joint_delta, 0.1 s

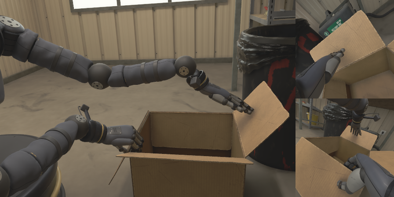R joints 47 0 -90 86 -7 -55 93, 462 229 246, 18 43 -88, 90 28 32, 30, tips 16 18 124, 20 67 126, 4 60 126, -12 58 122, -28 59 110. L joints 53 22 -25 52 23 -60 16, 756 333 311, 7 1 -100, -98 -17 -7, 28, tips 56 -104 74, 26 -141 101, 4 -154 101, -17 -145 97, -40 -122 85. Torso joints 133. Camera 704 -515 700, -22 91 -34, 98 21 -7

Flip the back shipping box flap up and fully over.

R500500499500497501500485t496509499i500491498m500496498r500499500l500500500 L498497500492499512499500t501500499i501497496m501500500r500500500l500499500
